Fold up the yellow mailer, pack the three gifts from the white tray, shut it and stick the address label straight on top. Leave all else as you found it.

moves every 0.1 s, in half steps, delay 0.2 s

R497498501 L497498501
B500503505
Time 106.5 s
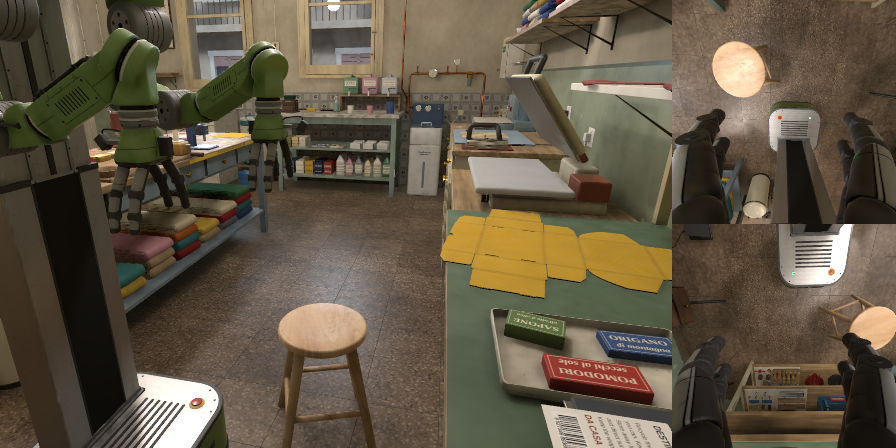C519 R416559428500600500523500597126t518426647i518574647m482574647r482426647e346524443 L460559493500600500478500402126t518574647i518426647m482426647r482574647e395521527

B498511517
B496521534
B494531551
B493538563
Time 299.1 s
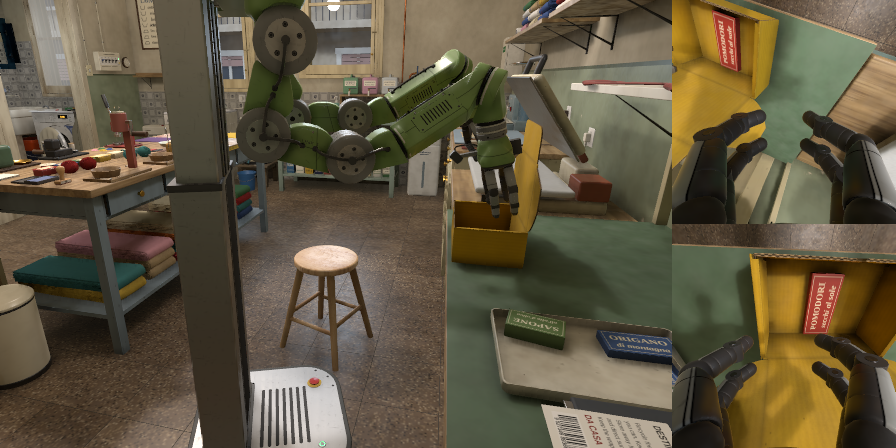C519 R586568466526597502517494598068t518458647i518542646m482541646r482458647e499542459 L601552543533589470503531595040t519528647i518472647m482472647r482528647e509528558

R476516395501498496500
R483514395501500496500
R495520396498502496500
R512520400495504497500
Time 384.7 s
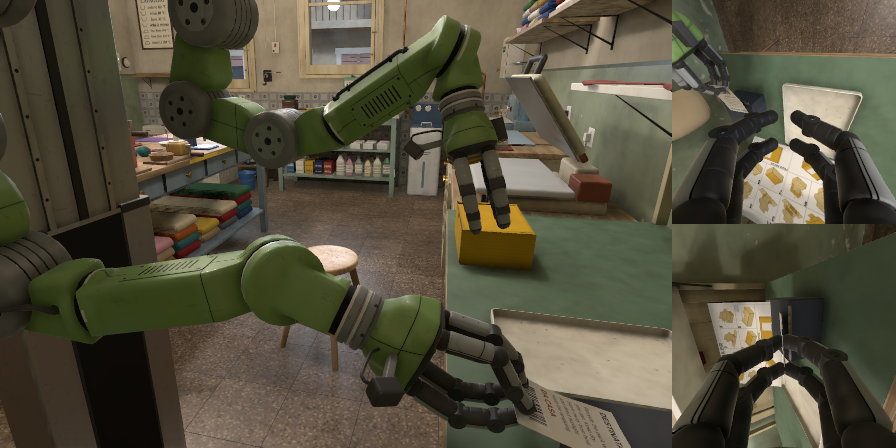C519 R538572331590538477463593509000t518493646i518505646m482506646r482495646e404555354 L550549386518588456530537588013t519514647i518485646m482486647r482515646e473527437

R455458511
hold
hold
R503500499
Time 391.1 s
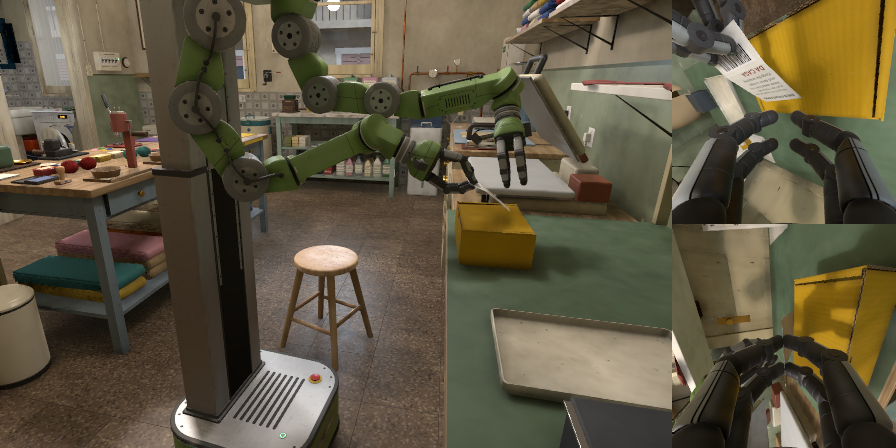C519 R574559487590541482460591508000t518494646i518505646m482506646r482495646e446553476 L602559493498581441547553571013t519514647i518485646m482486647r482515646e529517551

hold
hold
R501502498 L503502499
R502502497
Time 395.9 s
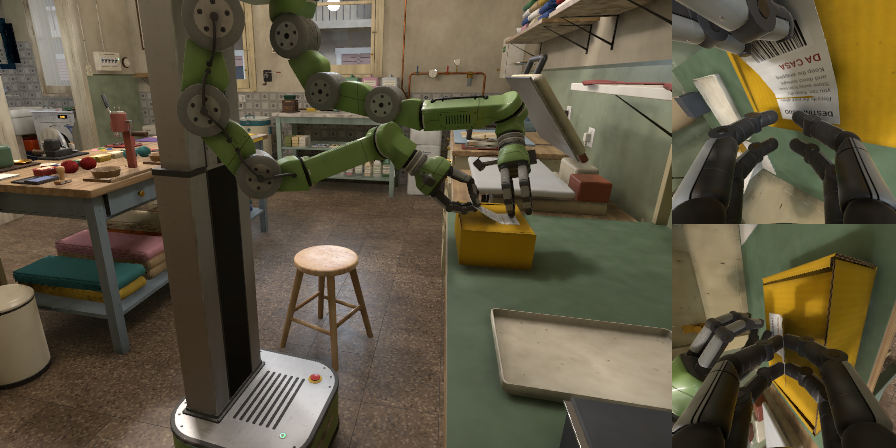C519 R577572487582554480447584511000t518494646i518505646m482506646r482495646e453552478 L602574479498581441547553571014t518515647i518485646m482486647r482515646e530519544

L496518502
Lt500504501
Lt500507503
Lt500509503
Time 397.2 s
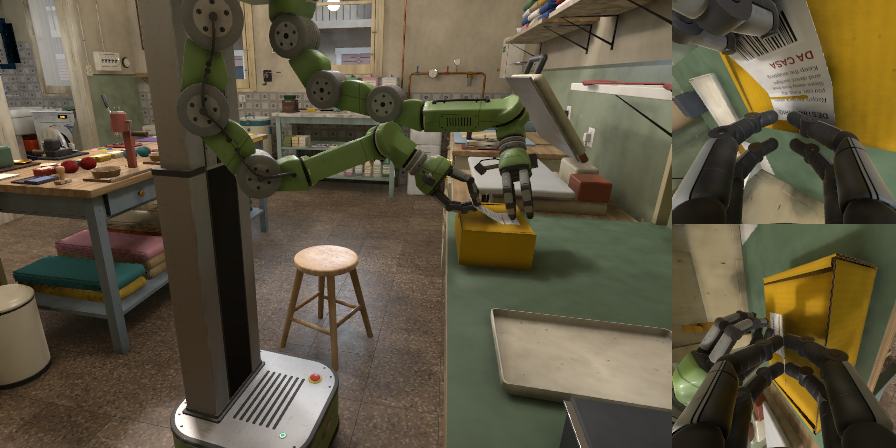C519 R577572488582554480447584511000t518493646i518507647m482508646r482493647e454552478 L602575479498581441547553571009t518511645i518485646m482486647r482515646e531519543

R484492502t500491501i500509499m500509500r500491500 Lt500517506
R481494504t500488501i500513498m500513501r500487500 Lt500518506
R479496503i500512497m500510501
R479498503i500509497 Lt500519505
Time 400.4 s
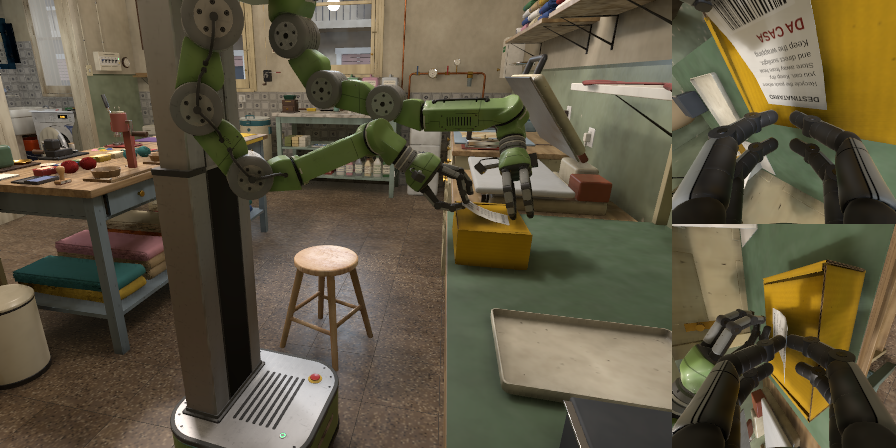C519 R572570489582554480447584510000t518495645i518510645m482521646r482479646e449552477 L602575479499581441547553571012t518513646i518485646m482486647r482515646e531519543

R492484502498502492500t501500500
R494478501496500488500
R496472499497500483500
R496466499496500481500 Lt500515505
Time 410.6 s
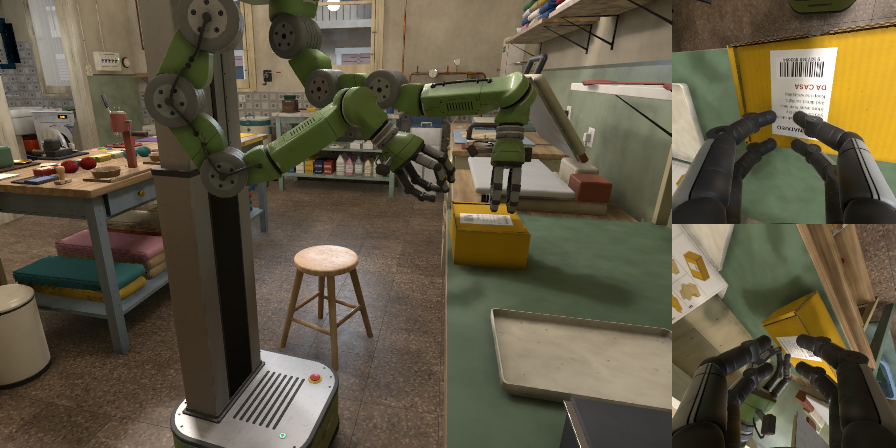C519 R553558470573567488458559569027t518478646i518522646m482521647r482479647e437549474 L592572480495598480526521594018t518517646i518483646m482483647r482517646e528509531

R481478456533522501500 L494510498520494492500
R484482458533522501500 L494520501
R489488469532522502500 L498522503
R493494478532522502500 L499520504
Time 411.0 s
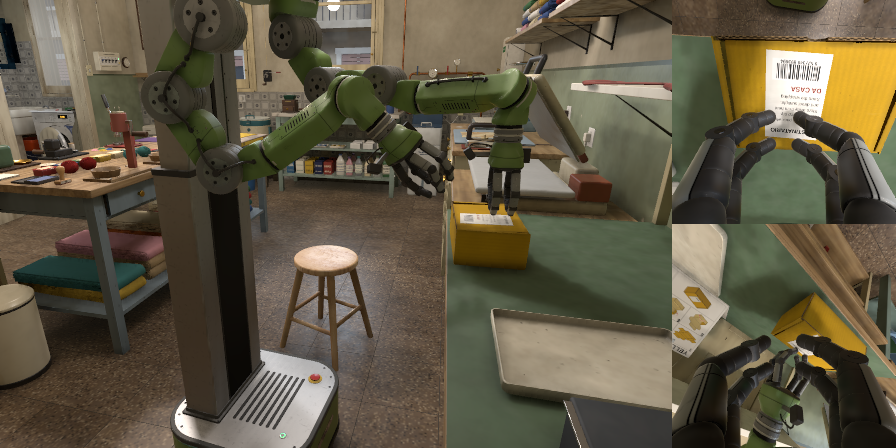C519 R549554462572569493467542585027t518478646i518522646m482521647r482479647e437548474 L591573480502600497521502598019t518517647i518483646m482483647r482517646e526507526

R496498485532522502500 L499520502
R496498485531522501500 L497516501
R496498485532524502500 L496498502
R497498483532524502500 L497486505500500500500
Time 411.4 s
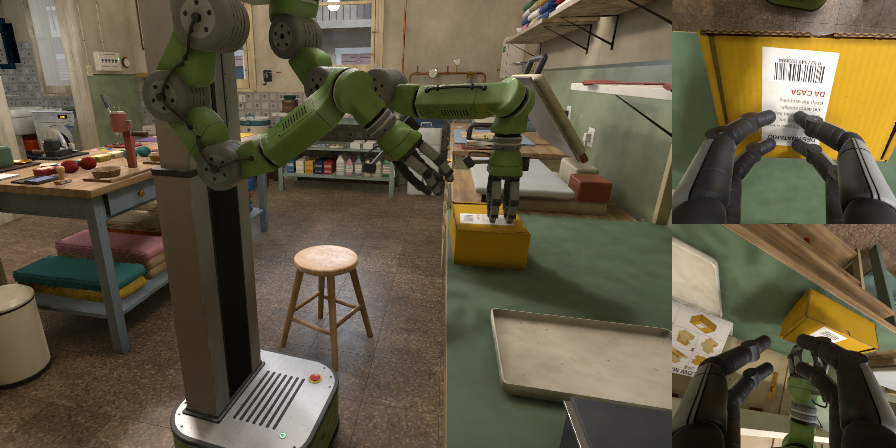C519 R548553457571571499481520596027t518478646i518522646m482521647r482479647e438546473 L591577480503600498521502598019t518517646i518483646m482483647r482517646e527509526

R497498483531522504500 L503482521
R496496485529522503500 L506490538
R496496485531522501500 L504504534
R494496487532524502500 L499514516
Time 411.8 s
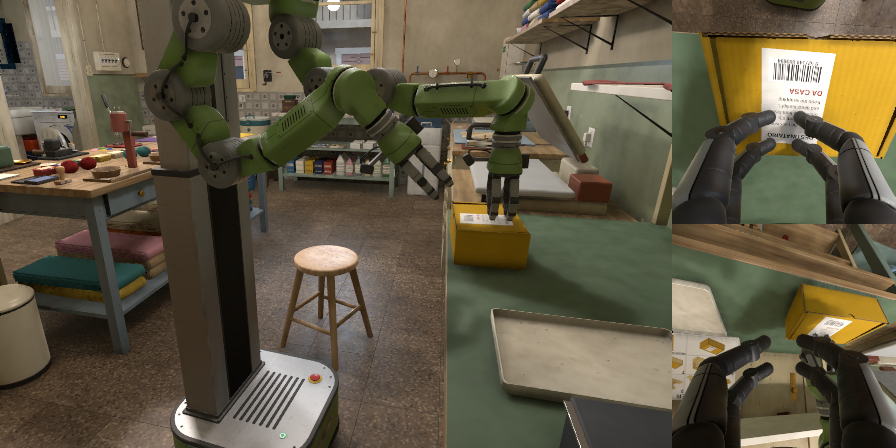C519 R547552453569572504499495600027t518478646i518522646m482521647r482479647e440544473 L592575482503600498521502598019t518518647i518483646m482483647r482517646e526509529

R494498484532524502500 L498518503
R495498482532522502500 L497514501
R495500482532522502500 L497498501e500504500
R497500483532522502500 L494486501e498504499
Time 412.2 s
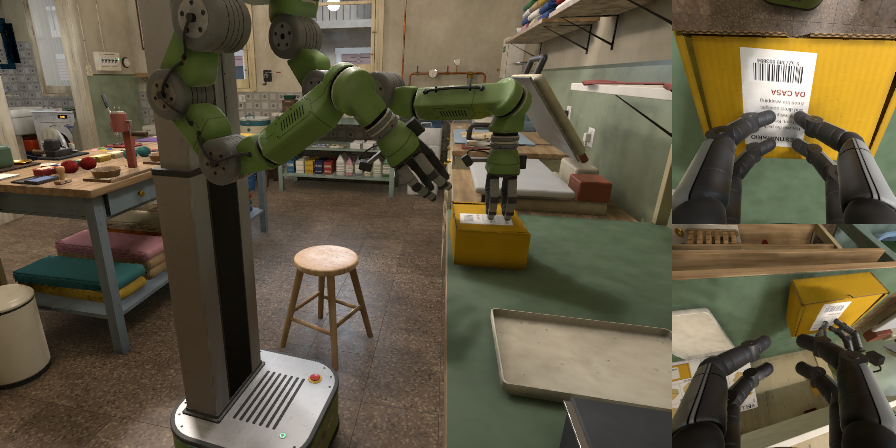C519 R546552450570571508514475596027t518478646i518522646m482521647r482479647e440543472 L592577486503600498521502598019t518517646i518483646m482483647r482517646e526511530

R497500486532522502500 L479482506
R496496485531522501500 L457488510
R493496486531524501500 L442496514
R493496486531522501500 L446496512
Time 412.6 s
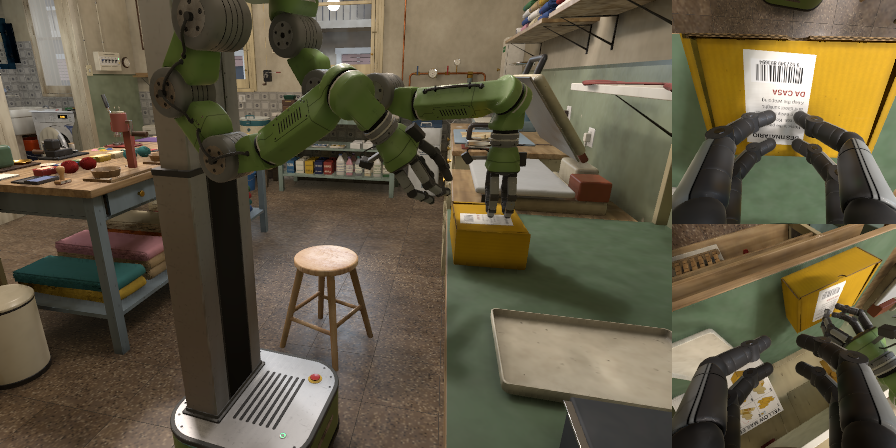C519 R546552446571569515530452582027t518478646i518522646m482521647r482479647e440541472 L590575486503600498521502598019t518518647i518483646m482483647r482517646e522514531

R493504488535512497500 L466504508
R498510489539500492500 L486514503
R501514488538496489500 L498516499
R502514489538494489500 L501514498
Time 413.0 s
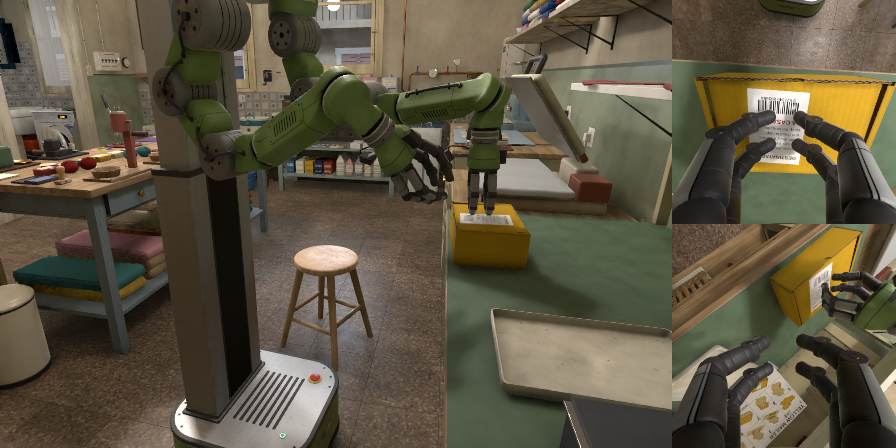C519 R545552444573564523538434564027t518478646i518522646m482521647r482479647e441541471 L581576488503600498521502598019t518518647i518483646m482483647r482517646e516517534

R498512492538494489500 L499514502
R496512492538494487500 L495512504
R497514493538496487500 L495506504
R500514493538496489500 L496498502
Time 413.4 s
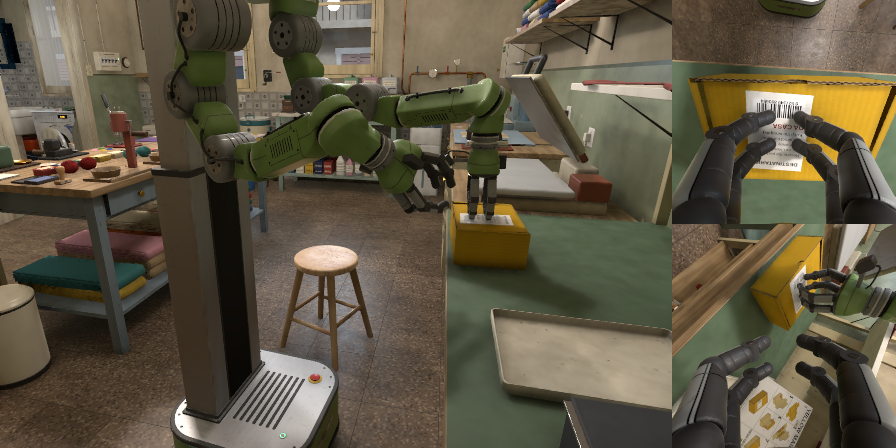C519 R545554442576550541530416545027t518478646i518522646m482521647r482479647e443542468 L582578488503600498521502598019t518517646i518483646m482483647r482517646e516518534

R500514493538494489500 L498488503r500500501
R498512492537494488500 L498480503
R498506496524498492500
L496492502
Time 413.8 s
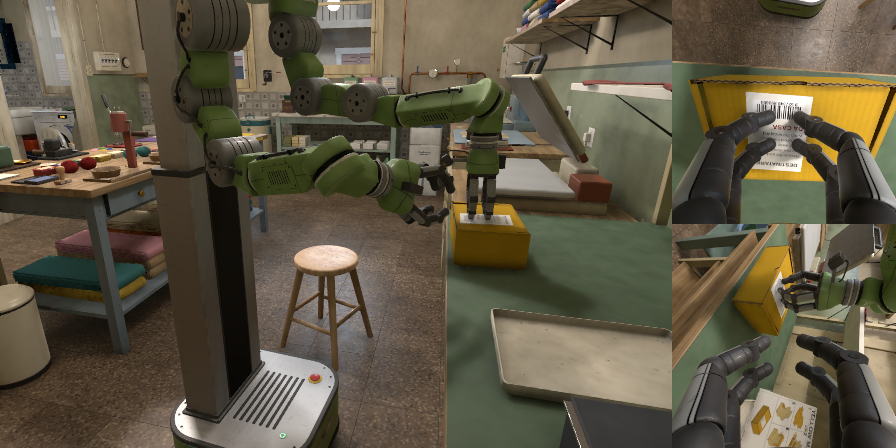C519 R545557440578530555521405521027t518478646i518522646m482521647r482479647e446543463 L582577488503600498521502598019t518517646i518483646m482483647r482518647e516517534

hold
hold
hold
R499500502
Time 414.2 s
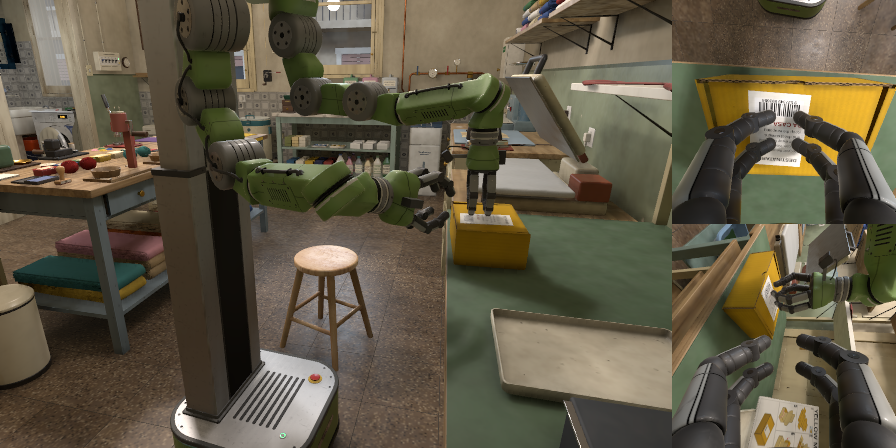C519 R545558440578524557519403514027t518478646i518522646m482521647r482479647e446543463 L581575488503600498521502598019t518517646i518483646m482483647r482517647e516517534

R498500503 L501500503
R499500504 L501500503
R499500504
hold
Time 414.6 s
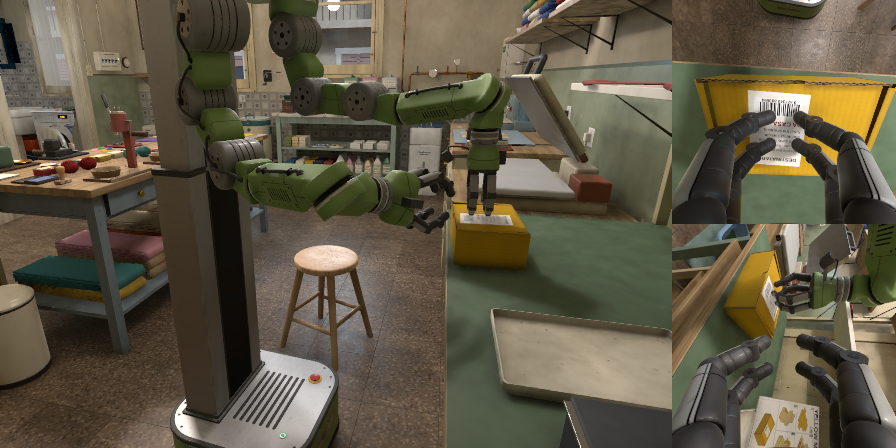C519 R545558440578524557519403514027t518478646i518522646m482521647r482479647e446544463 L582575488503600498521502598019t518517646i518483646m482483647r482517647e516517534

hold
hold
L493498481
L490500465
L492504468
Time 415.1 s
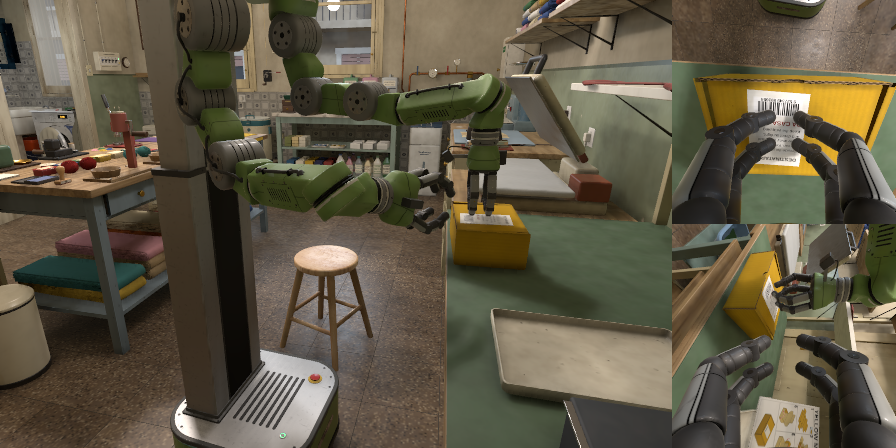C519 R545558440578524557519403514027t518478646i518522646m482521647r482479647e446544463 L582575488503600498521502598019t518517646i518483646m482483647r482517647e517516533

L496510488
L499514502
L498514503
L498512503
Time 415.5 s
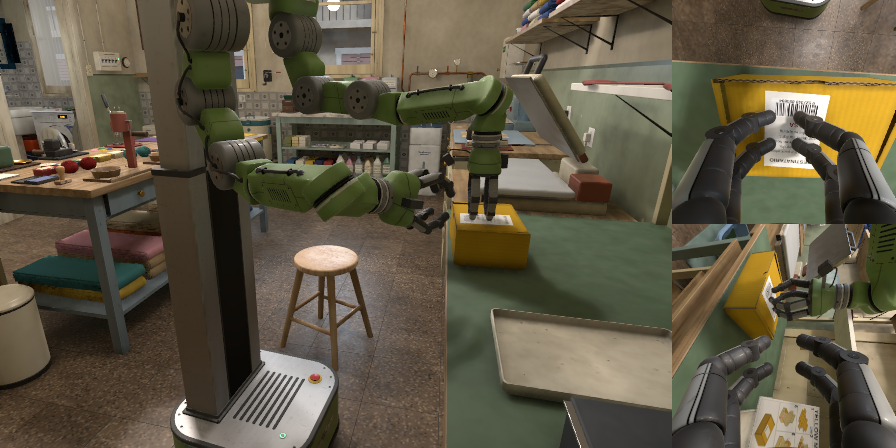C519 R545558440578524557519403514027t518478646i518522646m482521647r482479647e446544463 L580577482503600498521501598019t518517646i518483646m482483647r482517647e517516531

L498514503r500501500
L498508503
L498500503
L499490502
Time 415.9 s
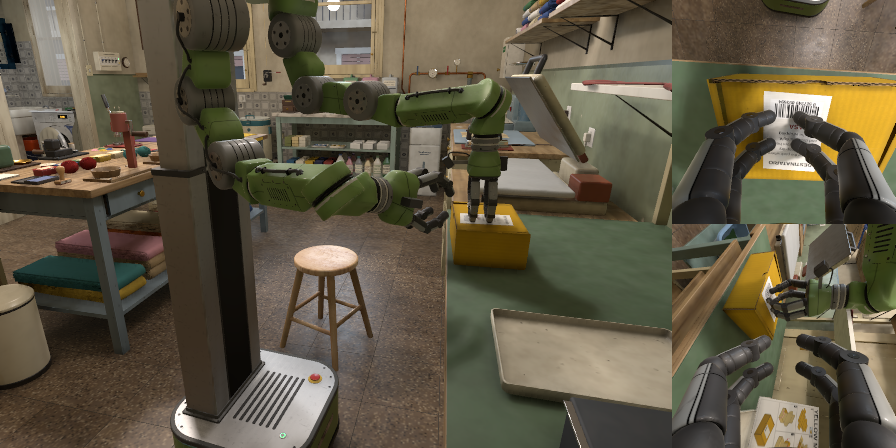C519 R545558441578524557519403514027t518478646i518522646m482521647r482479647e446544463 L581578483503600498521502598018t518517646i518483646m482483647r482516646e517516531

L493482503
L478482507
L465492510
L470504509
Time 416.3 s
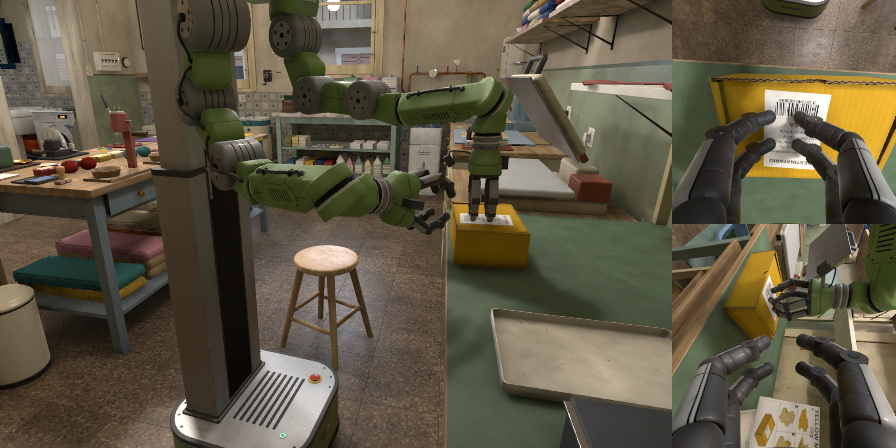C519 R546558440578524557519403514027t518478646i518522646m482521647r482479647e446544463 L581576482503600498521501598019t518517646i518483646m482483647r482517647e517516531

L488510504
L499516502
L502516501
L499514502
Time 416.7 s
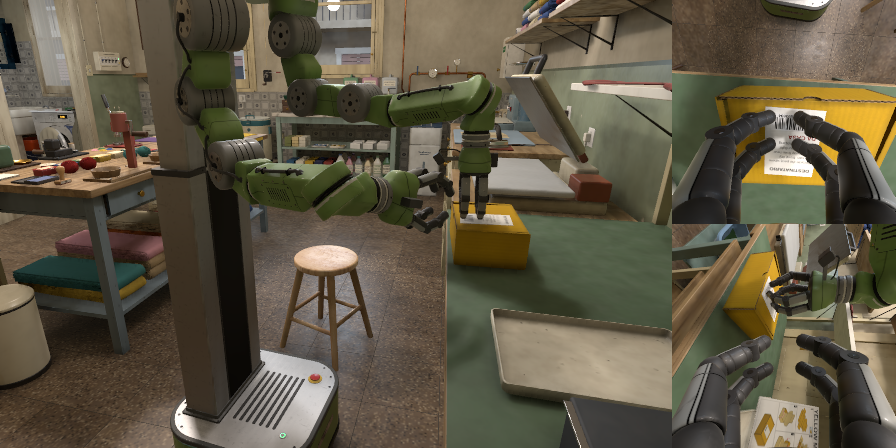C519 R545558440578524557519403514027t518478646i518522646m482521647r482479647e446544463 L576577484503600498521502598019t518517647i518483646m482483647r482517647e513518533

L496514502
L496508502
L496498502
L498488503
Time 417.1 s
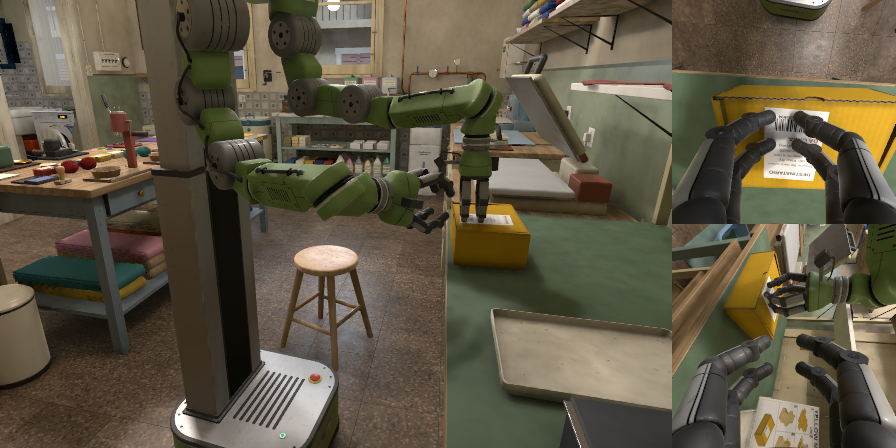C519 R545558440578524557519403514027t518478646i518522646m482521647r482479647e446544463 L576578483503600498521502598019t518517646i518483646m482483647r482517646e513518532

L498482506
L502484523
L503492538
L504502534
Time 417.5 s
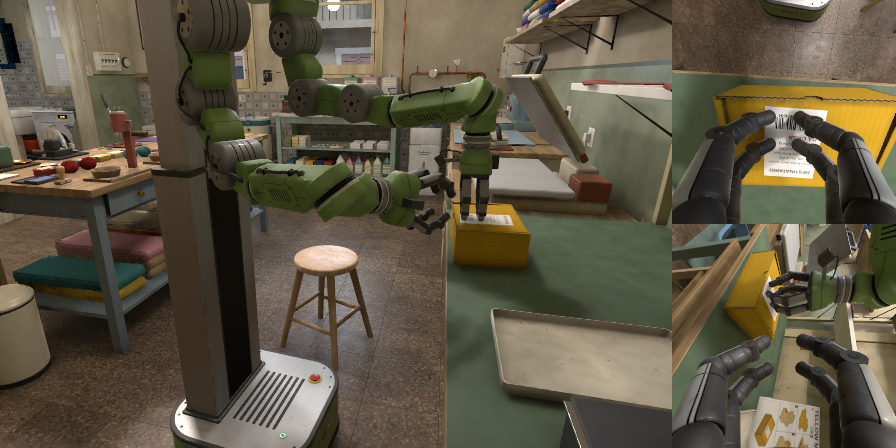C519 R546558440578524557519403514027t518478646i518522646m482521647r482479647e446544463 L576576484503600498521502598019t518518647i518483646m482483647r482517647e513518533

L503510517
L501514503
L500516500
L497514501
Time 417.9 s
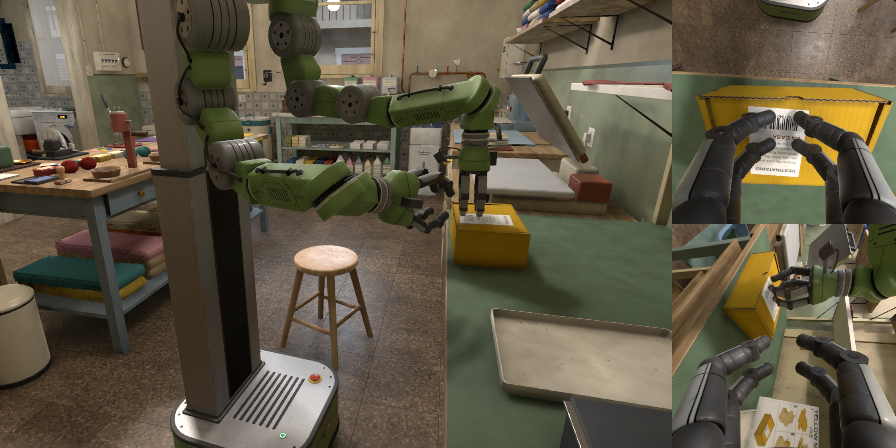C519 R545558440578524557519403514027t518478646i518522646m482521647r482479647e446544463 L577577489503600498521502598019t518518647i518483646m482483647r482517647e513519536

L496514502
L496508502
L496498502
L497488501
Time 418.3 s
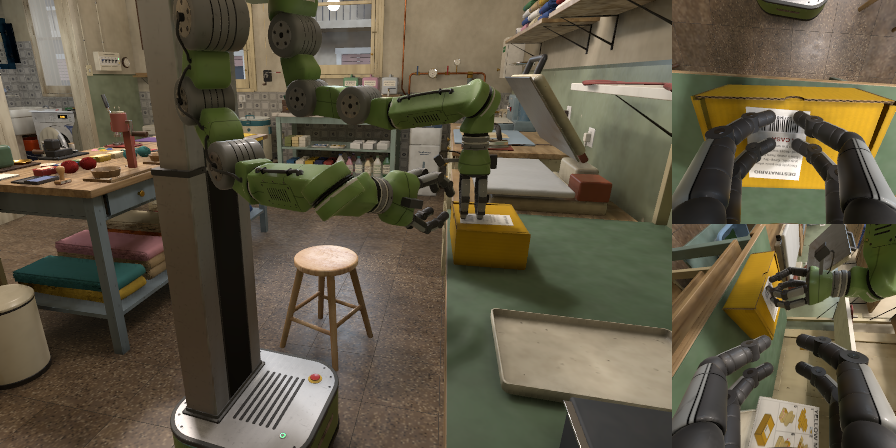C519 R545558440578524557519403514027t518478646i518522646m482521647r482479647e446544463 L577578489503600498521501598019t518517646i518483646m482483647r482517646e513519535

L497480501
hold
L498492503
hold
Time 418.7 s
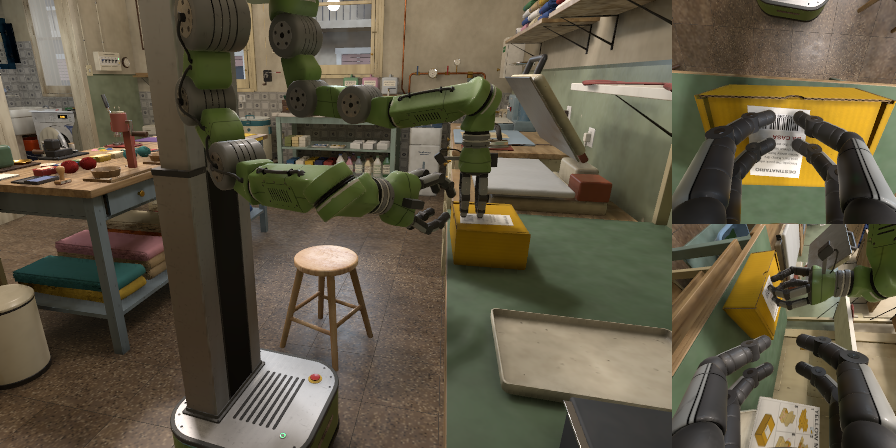C519 R546558440578524557519403514027t518478646i518522646m482521647r482479647e446544463 L577576489503600498521502598019t518517646i518483646m482483647r482517647e513518535

hold
Rt500497500i500503500m500504500r500496500 L499478502t500503500i500497500m500497500r500503500
Rt500491500i500509500m500509500r500491500 L497460505498498499500t500508500i500491500m500491500r500509500
Rt500486500i500514500m500514500r500486500 L492454523489492498500t500513500i500486500m500486500r500514500
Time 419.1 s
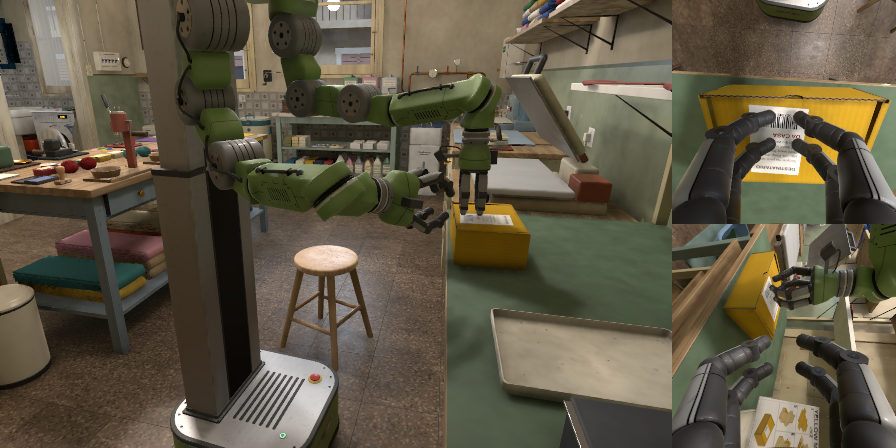C519 R545558440578524557519403514027t518478646i518522646m482521647r482479647e446544463 L577575489503600498521502598019t518518647i518483646m482483647r482517647e513517535

Rt500483500i500517500m500517500r500483500 L486464546479484498500t500516500i500483500m500483500r500517500
Rt500486500i500515500m500516500r500484500 L487468559475480498500t500518500i500482500m500482500r500518500
L489470560473480497500t500514500i500485500m500485500r500514500
L488470557473480497500r500509500
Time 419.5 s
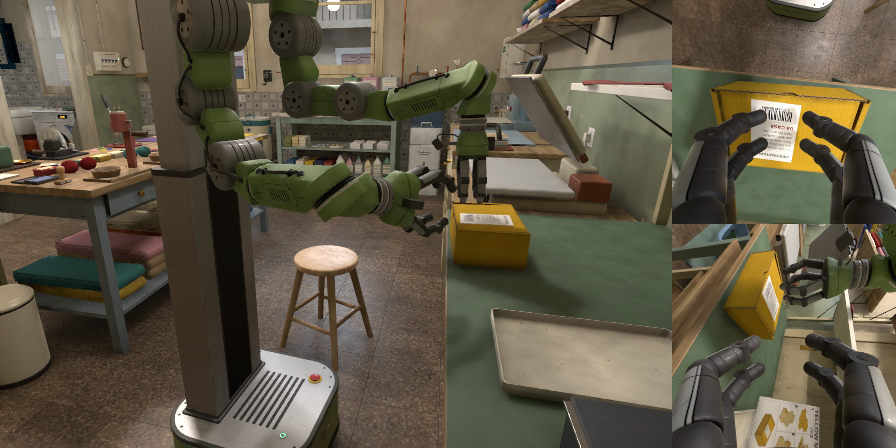C519 R545558440578524557519403514059t518462646i518537646m482536647r482464647e446544463 L576567494505599489514511599050t518533647i518468647m482468647r482532647e507518544

Rr500498500 L488470557474480499500
Re501498498 L489470555474480499500e463522545
Re501496498 L489472555472480498500e465532542
Re504506498 L493484546471486497500
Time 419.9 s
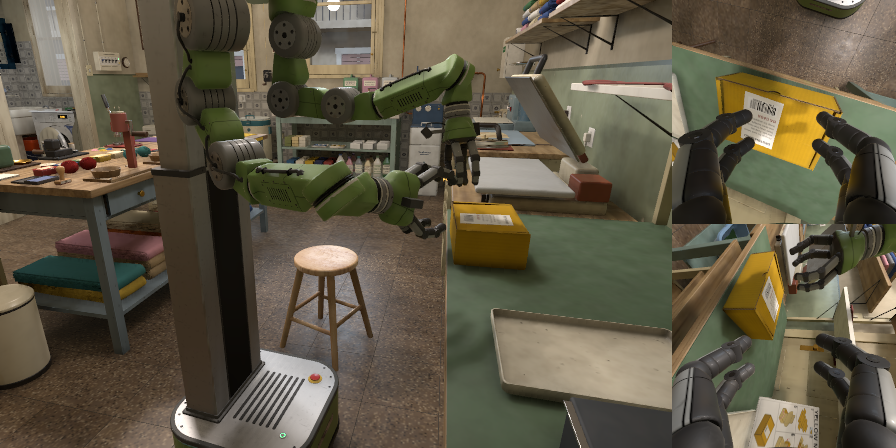C519 R545558440578524557519403514071t518456646i518544646m482544647r482456647e446543463 L574560505510595471500529596072t518544647i518456647m482456647r482544647e499522555

L498494535466492497500
L500502529463496497500
L501504527462496496500
L503504528462496496500
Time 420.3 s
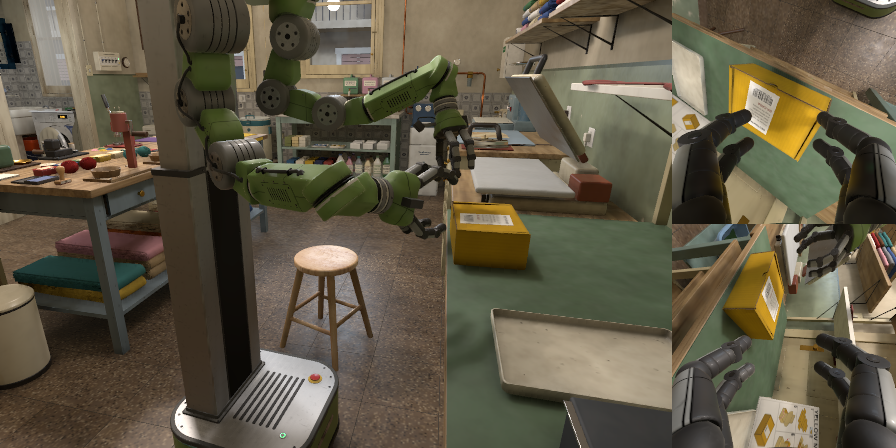C519 R545558440578524557519403514071t518456646i518544646m482544647r482456647e446544463 L573557513515586452493550586073t518544647i518456647m482456647r482544647e492528562

L503502528462496496500
L500502529463496497500
L501502527464494496500
L501504527463494494500
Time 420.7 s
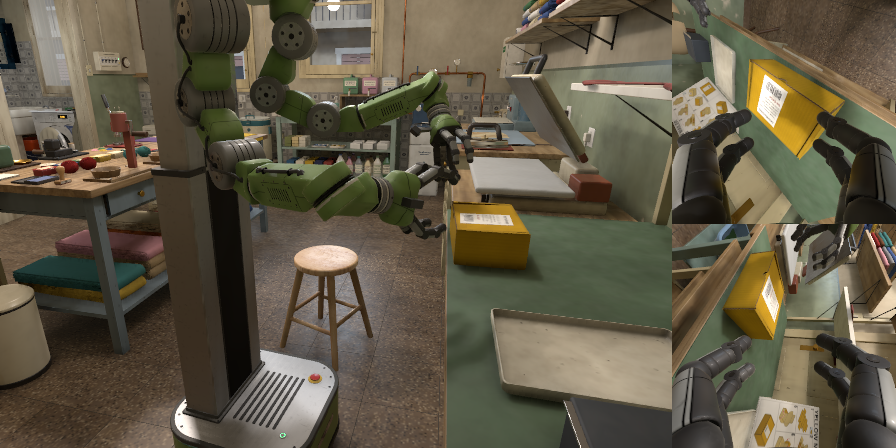C519 R545558440578524557519403514071t518456646i518544646m482544647r482456647e446544463 L574557518519570431492571570073t518544647i518456647m482456647r482544647e487532566

L501502527462496496500
L501504527462496496500
L502504526462496496500
L502504526463494494500
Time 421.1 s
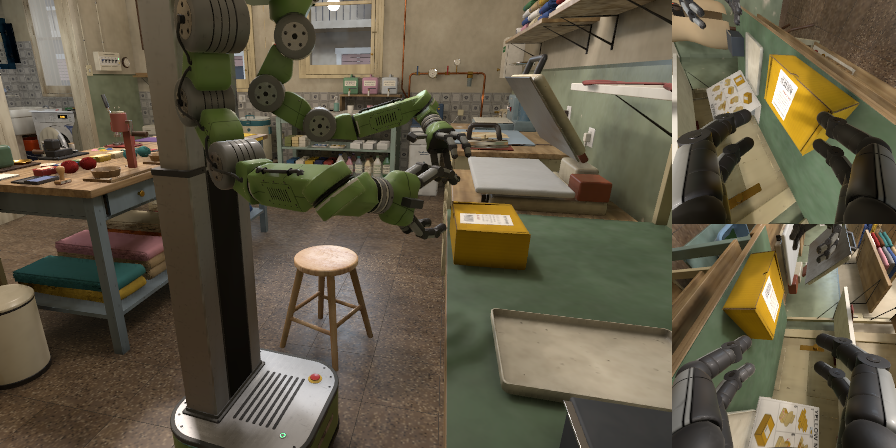C519 R545558440578524557519403514071t518456646i518544646m482544647r482456647e446544463 L575557523523549416491587549073t518544647i518456647m482456647r482544647e484536569

L502502526464494496500
L499500516478496497500
L498500506
hold
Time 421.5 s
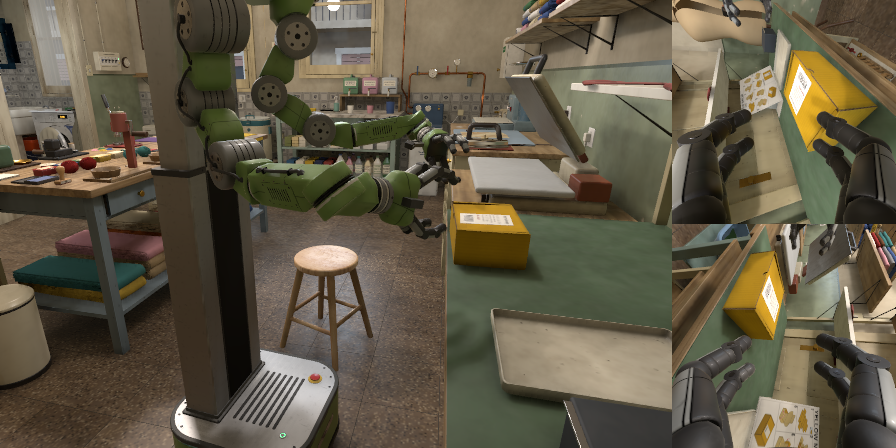C519 R545558440578524557519403514071t518456646i518544646m482544647r482456647e446544463 L576558528527526407493597525073t518544647i518456647m482456647r482544647e483539570

hold
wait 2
R497498501 L497498501
R497496501 L496498499
hold
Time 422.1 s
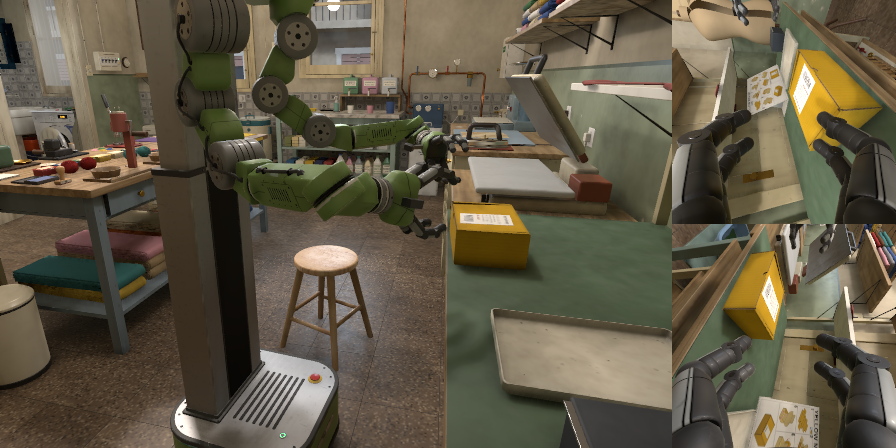C519 R545558440578524557519403514071t518456646i518544646m482544647r482456647e446544463 L576558528528525407493597524073t518544647i518456647m482456647r482544647e483539570

hold
hold
B500501502
B499502507
B499504515
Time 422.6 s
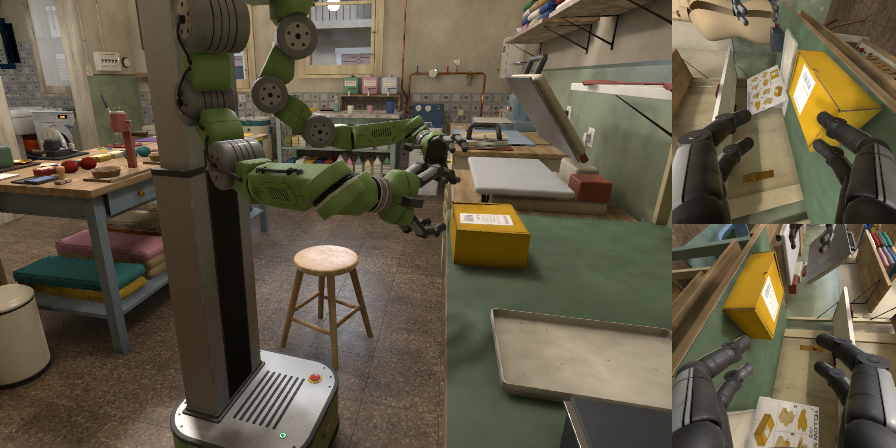C519 R545558441578524557519403514071t518456646i518544646m482544647r482456647e446544463 L576557528528525407493597524073t518544647i518456647m482456647r482544647e483539570

B498506523
B497509531
B496511539
R498498503 B496513547
